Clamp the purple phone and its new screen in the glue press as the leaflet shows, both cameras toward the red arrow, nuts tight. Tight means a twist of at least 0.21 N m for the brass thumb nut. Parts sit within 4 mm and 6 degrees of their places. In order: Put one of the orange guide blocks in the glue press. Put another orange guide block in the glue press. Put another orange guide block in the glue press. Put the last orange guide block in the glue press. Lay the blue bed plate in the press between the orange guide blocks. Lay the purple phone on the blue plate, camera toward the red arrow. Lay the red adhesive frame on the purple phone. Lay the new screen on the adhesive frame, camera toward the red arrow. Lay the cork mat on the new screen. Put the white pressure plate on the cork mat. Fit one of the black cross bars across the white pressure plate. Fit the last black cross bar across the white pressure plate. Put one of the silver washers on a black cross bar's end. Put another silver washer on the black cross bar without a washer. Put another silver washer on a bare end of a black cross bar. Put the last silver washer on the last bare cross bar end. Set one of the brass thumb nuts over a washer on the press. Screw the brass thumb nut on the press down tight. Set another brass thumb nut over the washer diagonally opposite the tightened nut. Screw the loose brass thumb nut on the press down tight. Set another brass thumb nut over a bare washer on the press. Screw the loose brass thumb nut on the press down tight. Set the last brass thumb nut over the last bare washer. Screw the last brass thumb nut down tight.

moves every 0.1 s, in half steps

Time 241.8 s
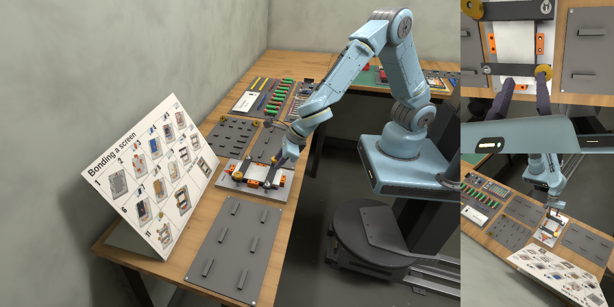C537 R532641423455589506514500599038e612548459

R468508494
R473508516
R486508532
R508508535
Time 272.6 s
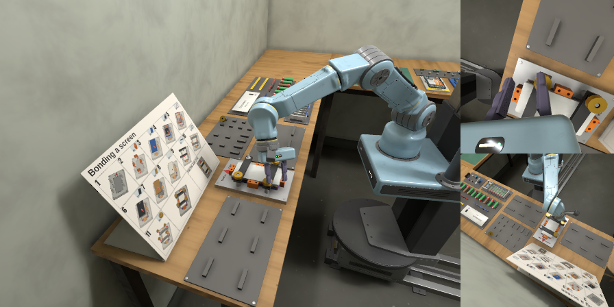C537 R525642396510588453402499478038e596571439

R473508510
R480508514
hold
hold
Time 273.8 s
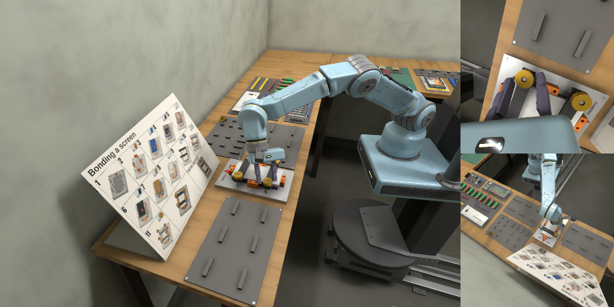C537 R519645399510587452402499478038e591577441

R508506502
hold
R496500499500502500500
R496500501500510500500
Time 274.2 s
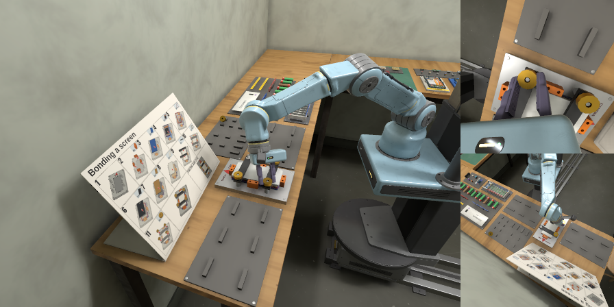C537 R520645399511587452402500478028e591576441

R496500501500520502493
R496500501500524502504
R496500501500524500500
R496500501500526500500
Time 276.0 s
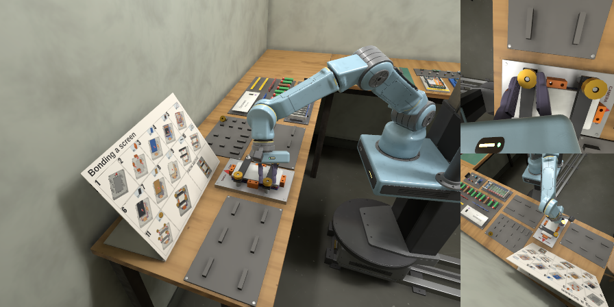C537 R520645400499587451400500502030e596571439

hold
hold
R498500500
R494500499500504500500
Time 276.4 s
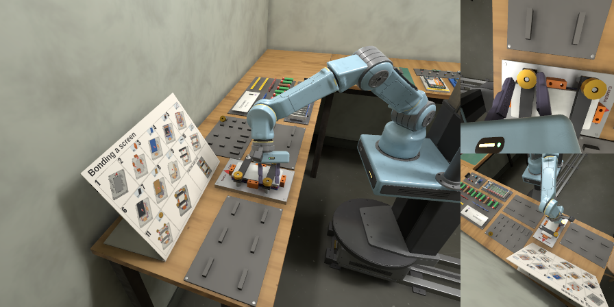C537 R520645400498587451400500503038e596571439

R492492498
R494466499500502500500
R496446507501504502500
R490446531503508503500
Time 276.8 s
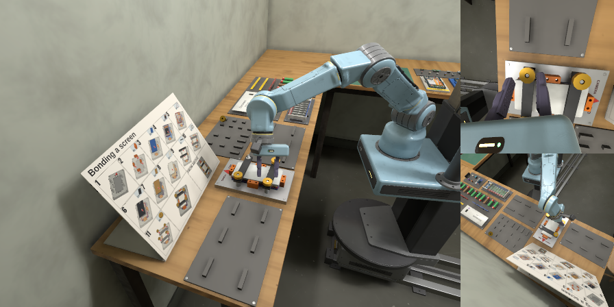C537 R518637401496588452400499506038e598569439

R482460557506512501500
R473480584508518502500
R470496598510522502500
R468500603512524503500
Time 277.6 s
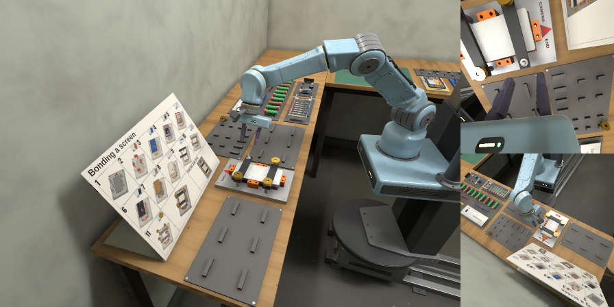C537 R505634443479593470408491537038e596565451

R468504603512522503500
R469506601510522502500
R469508601510524500500
R468510603512524501500
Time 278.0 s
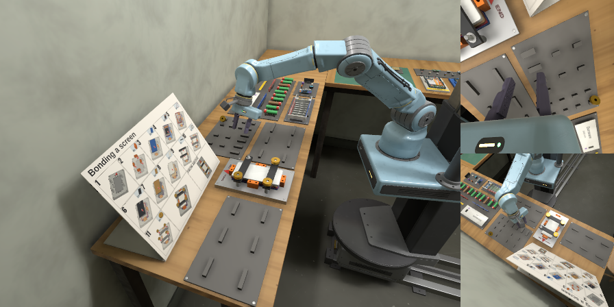C537 R498635466474595482415487552038e591568457

R468510603512522501500
R470512604512522501500
R471516602511524499500
R471516602511524499500
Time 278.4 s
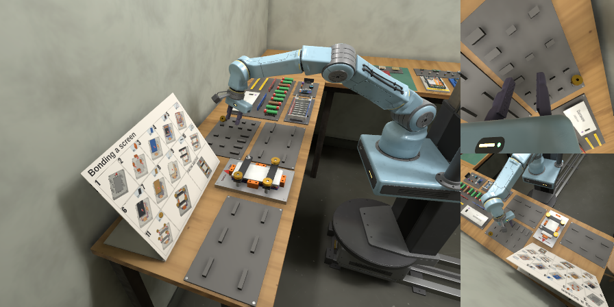C537 R492638489473596495426482564038e584576465

R471516602513522499500
R470514604513522499500
R471516602510522500500
R472520596510522500500
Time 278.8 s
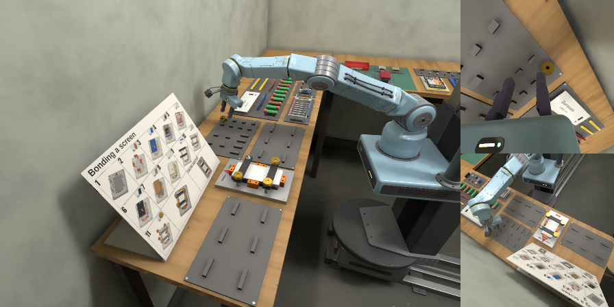C537 R485642512473596508437477574038e577588477

R476522581510518500500
R485520544506510500500
R497510514
R500504498
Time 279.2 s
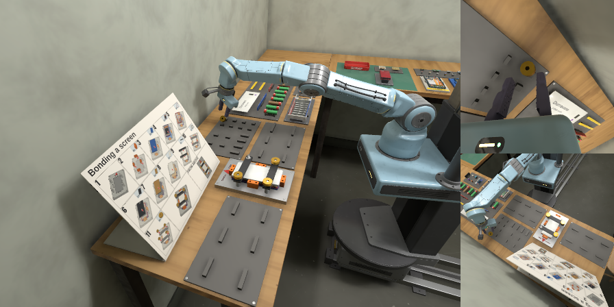C537 R483645520475596513442474578038e573598486

hold
R500500500
hold
hold
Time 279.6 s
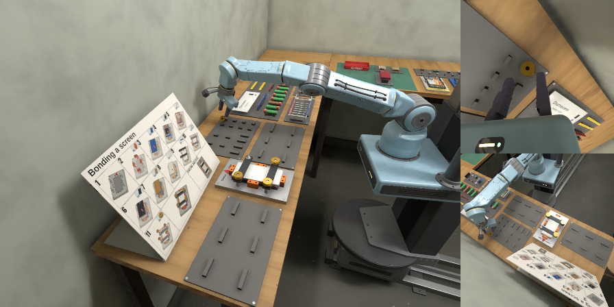C537 R483645520474596513442474577038e573597486

R498504500500500500497
R494522500
R491542502500498502500
R491544504
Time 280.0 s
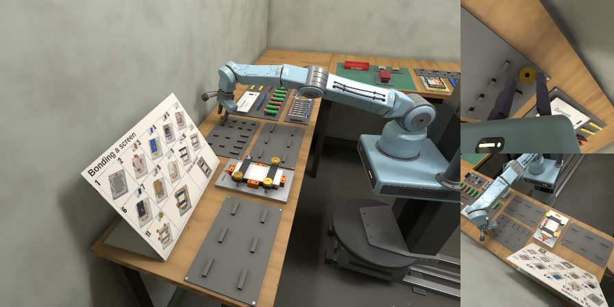C537 R482651520474596513442474577035e573600486

R493532502
R496516501
hold
hold
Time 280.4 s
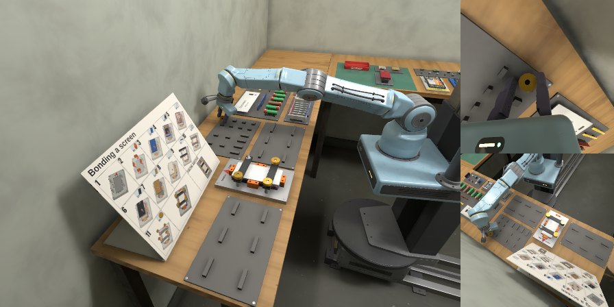C537 R481654520473596513442474577035e572603487

R500500500500500500488
hold
hold
hold
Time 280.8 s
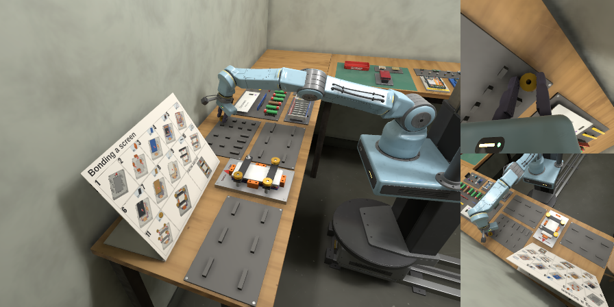C537 R481654520473596513442474577029e572603486

hold
hold
R502500500500500500490
hold
hold
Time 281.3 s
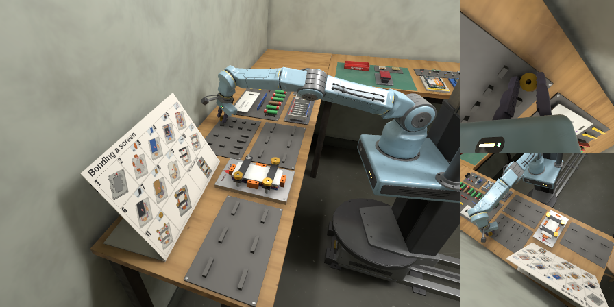C537 R481654520473596512442474577029e572602486

hold
hold
hold
R500478500
R501454496500498500500
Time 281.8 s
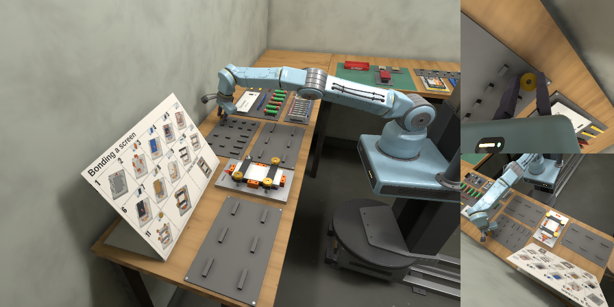C537 R481651520473596513442474577029e572602487

R510442478495494503500
R515448454488490507500
R524462428481484510500e530418444
R528480410475478510500e538420446
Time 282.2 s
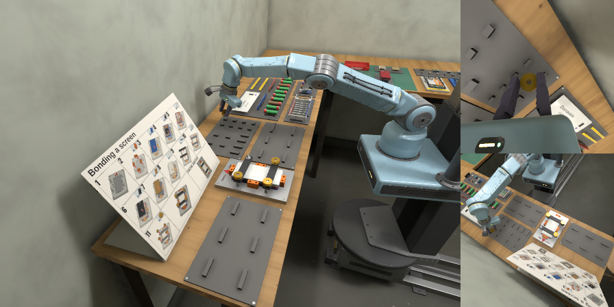C537 R485641509467594499436478573029e577588479

R531486400472476512500e541424459
R533486401472476514500
R534486397472474514500
R534488397470474511500
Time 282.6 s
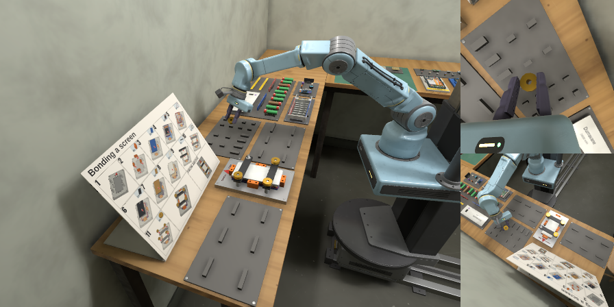C537 R492638486460588473425485564029e586572472

R533490401471476509500
R533492399471476509500
R533494399469474507500
R535494400468474506500
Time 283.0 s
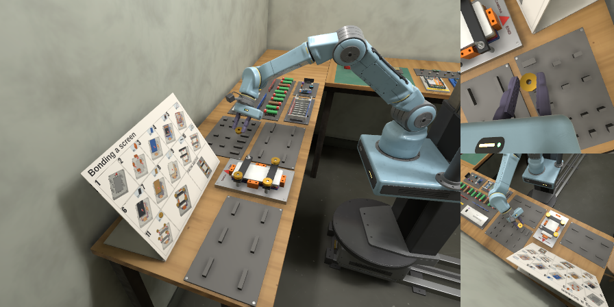C537 R499637464462576447414493551029e592564473

R535494401470476505500
R535496401470476505500
R532504411472476505500
R526512428476480504500
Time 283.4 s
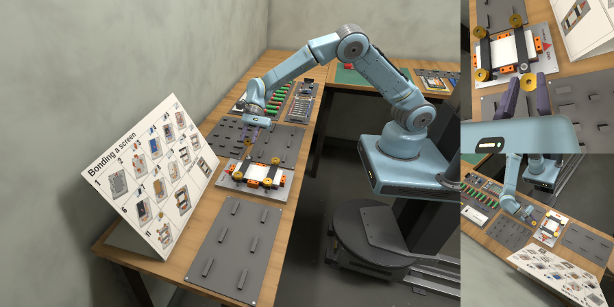C537 R507637443470560426407499536029e593563474

R515514456485488501500
R505510487
hold
R500502500
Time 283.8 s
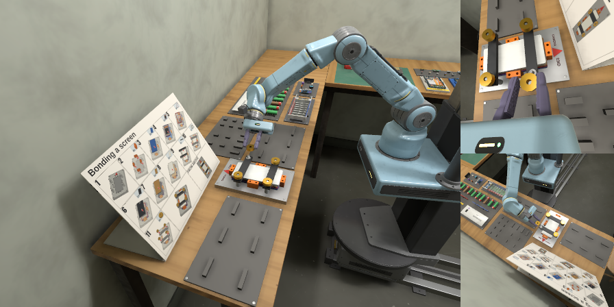C537 R508638440473557423406500533029e591564474

hold
hold
hold
R498498500500500502500
R497500495498500501500
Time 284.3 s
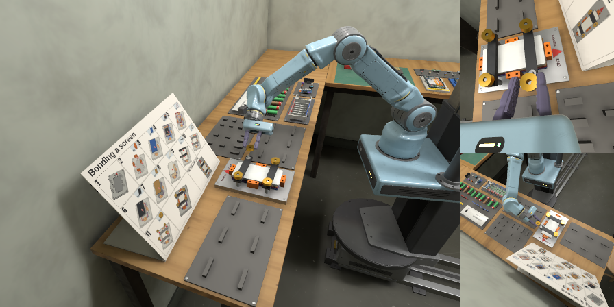C537 R508638439472557422406500533029e591564474

R498500491
R496500491498500501500
R496500491
R496502491498500501500
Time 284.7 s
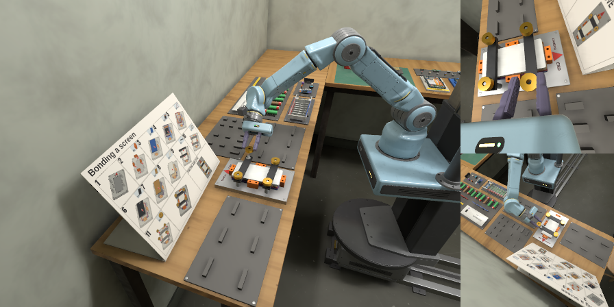C537 R507639437472555422406499533029e591565474

R497500489
R496500491498500501500
R498500491
R498500491498502501500
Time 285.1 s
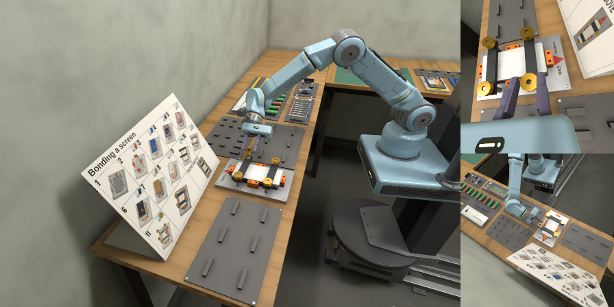C537 R506639435471554421406499533029e590566473

R498502491
R499506496498500500500
R498508500
R500508502
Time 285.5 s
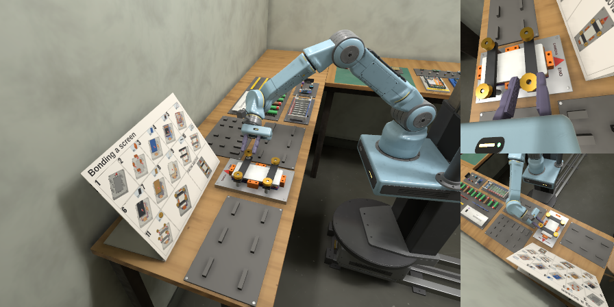C537 R506640434471553420406500534029e590567473

R500510500
R500510500e498504493
R500506500
R500504498
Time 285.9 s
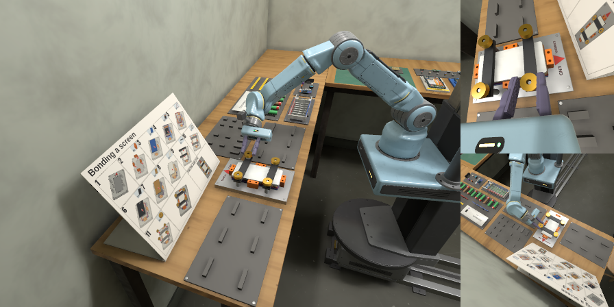C537 R506641434471553420406499534029e589567472

R500500500
hold
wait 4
R498500500500500500510
R498500500500500500509
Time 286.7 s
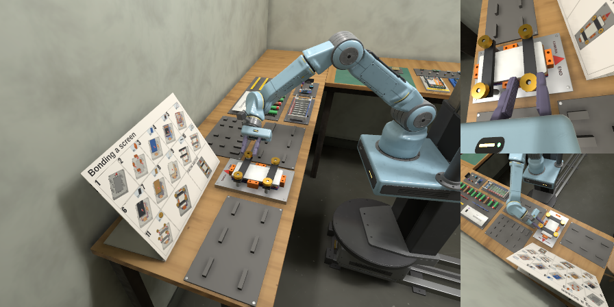C537 R506641434471553420406499534036e589568472

R498500501
R496498501
R498490501
R500482500502500499500
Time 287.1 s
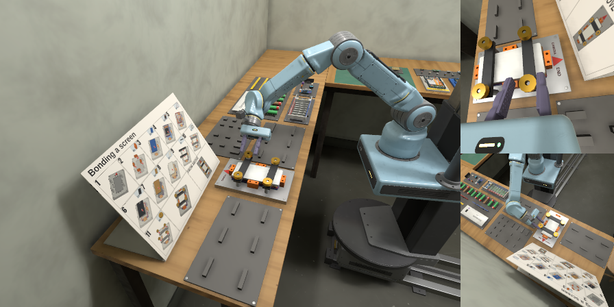C537 R505640435471553420406499534038e589568472

R502486499514500495500
R505498497525500492500
R504500499532500489500
R504500501534500488500
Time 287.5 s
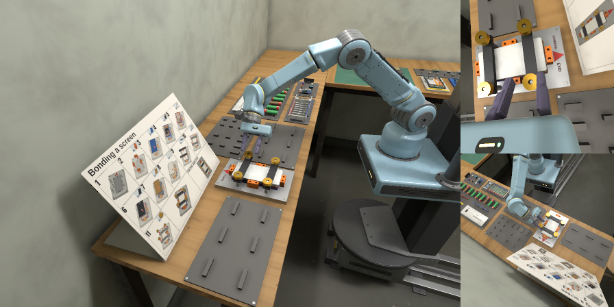C537 R506639434475567430406499533038e591565466

R504502499532500489500
R504504499532502489500
R504504501532502487500
R504502499530500489500
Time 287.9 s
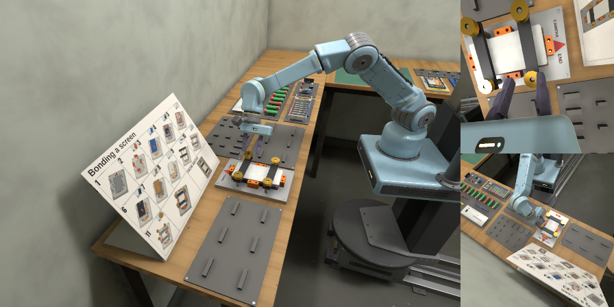C537 R507640434481584448406500534038e593566457

R502504499518500494500
R502504500
R500504502
R500502500500500500500
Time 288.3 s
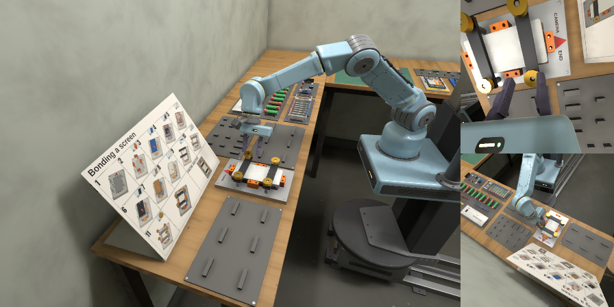C537 R508640434484588455406500534038e593566454

hold
R500500500
R501500502
R511504507
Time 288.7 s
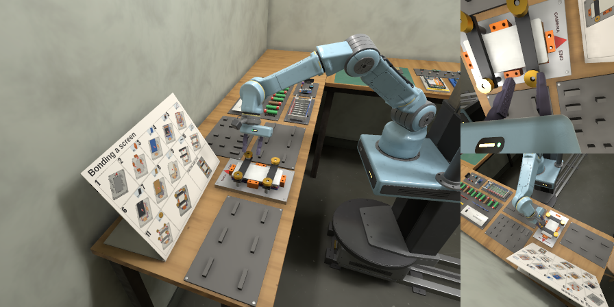C537 R508641434484588455406500534038e593566454

R522506512
R529510501
R531512485
R517512471
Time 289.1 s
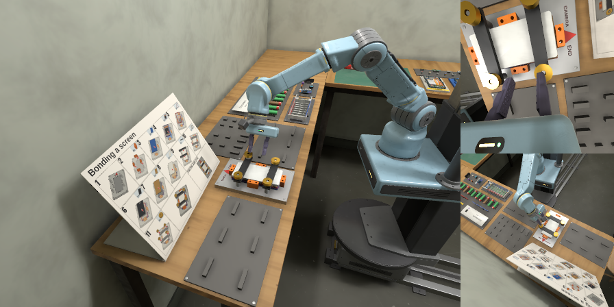C537 R513641433483588455406499534038e597562454

R498510467
R477510476
R467510494
R469510515
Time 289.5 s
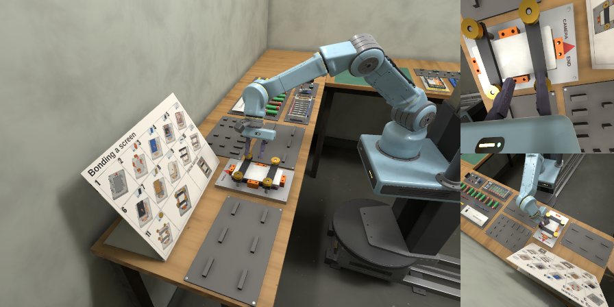C537 R509641430484588455406500533038e595566452

R482508531
R504508534
R522508526
R531508508
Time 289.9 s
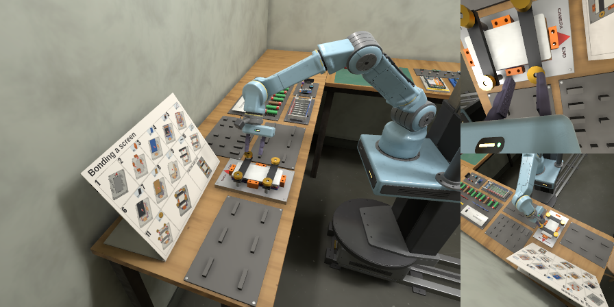C537 R511641435483588455406499534038e595565455

R530508487
R517510473
R498510468
R479510478
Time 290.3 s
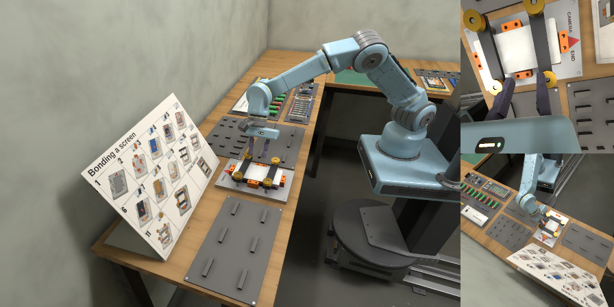C537 R512641430483588455406499534038e597563452

R467510494
R469510515
R482510531
R504510532
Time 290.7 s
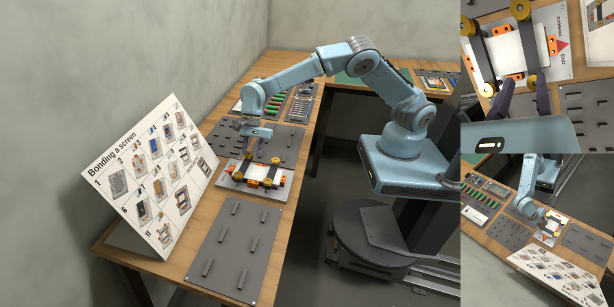C537 R508641433484588455406500533038e593567454

R522510526
R533510508
R532508489
R516510475
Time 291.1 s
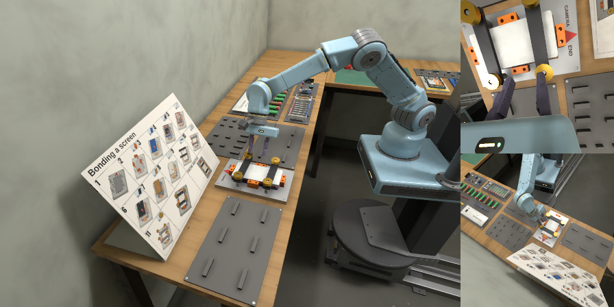C537 R513641433483588455406499534038e597562454

R498510468
R477510476
R467510494
R469510515
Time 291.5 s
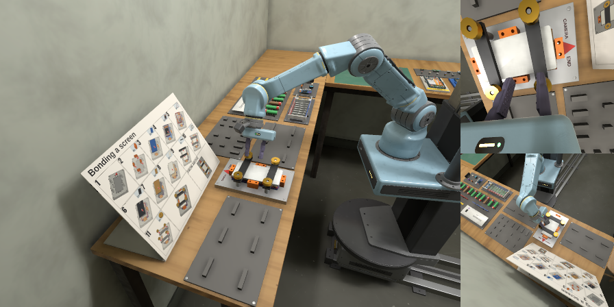C537 R509641430484588455406500533038e595566452

R482510531
R502510533
R521510530
R533510510
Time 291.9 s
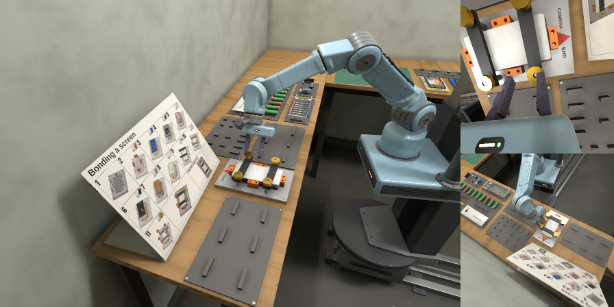C537 R510641435483588455406499534038e594565455

R532508487
R517510473
R498510468
R477510476
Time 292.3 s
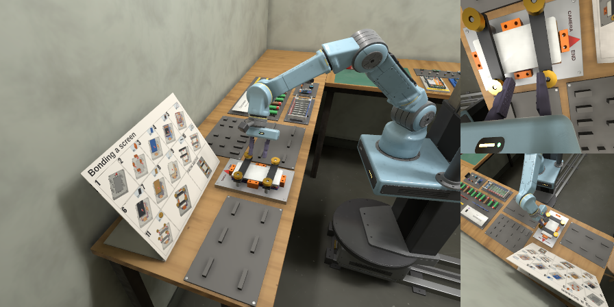C537 R512641430483588455406499534038e597563453

R465510493
R469510515
R482510531
R504508534
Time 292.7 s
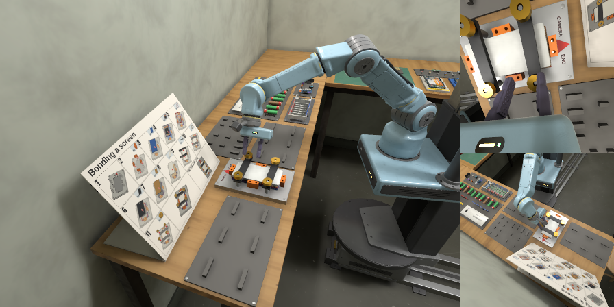C537 R508641433484588455406500533038e593567454

R522508528
R531508508
R530508487
R517508471
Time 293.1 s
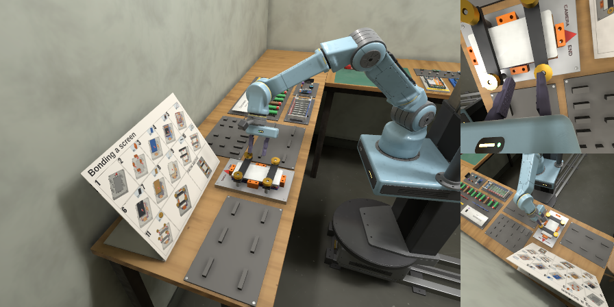C537 R513641433483588455406499534038e597562455

R499508469
R481508479
R470510495
R475510502
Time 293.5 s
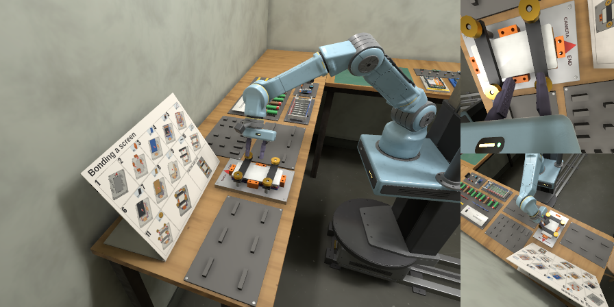C537 R510642430484588455406500534038e595565453

hold
hold
hold
R494508509
